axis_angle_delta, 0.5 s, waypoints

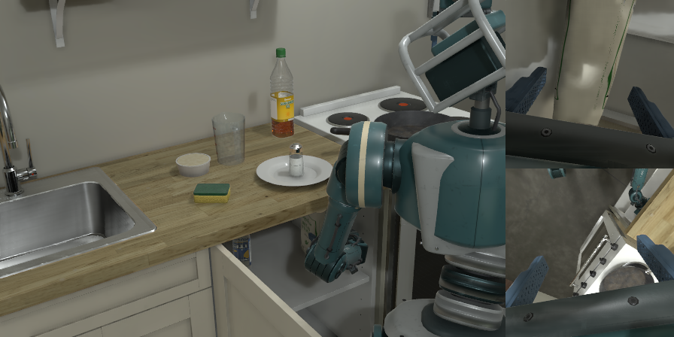R 351 27 777, 0 0 -100, 0 100 0, 110. L 559 370 127, 83 52 -22, -53 85 0, 101. Camera -1154 118 1108, 88 25 -40, 26 -97 -5

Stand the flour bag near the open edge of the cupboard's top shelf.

left position: 4.9 3.3 0.0; rotation: 0.63 0.60 -0.49 0.1
